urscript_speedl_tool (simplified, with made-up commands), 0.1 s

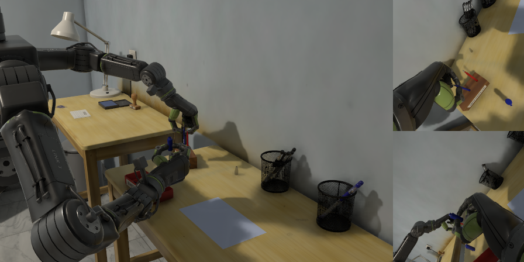R -75 404 1047, -15 -28 95, 99 -1 16, 2, tips 18 33 107, 19 55 108, 6 45 63, -10 43 56, -22 42 51. L -46 467 1297, -2 100 0, -99 -2 13, 0, tips 18 -36 106, 19 -53 108, 6 -44 70, -10 -40 62, -21 -39 56. Base. Camera 564, -1 33 94, 100 2 0

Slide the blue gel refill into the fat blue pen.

right: speedl(in_tool([0.000, 0.000, 0.000, 0.00, 0.00, 0.00]), a=5)
right: rq_move(255)
right: set_thumb([0.000, 0.000, 0.000])
right: set_index([0.000, 0.000, 0.000])
right: set_middle([0.000, 0.000, 0.000])
right: set_ring([0.000, 0.000, 0.000])
right: set_little([0.000, 0.000, 0.000])
left: speedl(in_tool([0.006, -0.004, -0.069, 0.00, 0.00, 0.00]), a=5)
left: rq_move(255)
left: set_thumb([0.000, 0.000, 0.000])
left: set_index([0.000, 0.000, 0.000])
left: set_middle([0.000, 0.000, -0.016])
left: set_ring([0.001, -0.009, -0.005])
left: set_little([-0.006, -0.010, 0.005])
set_base([0.000, 0.000, 0.00])
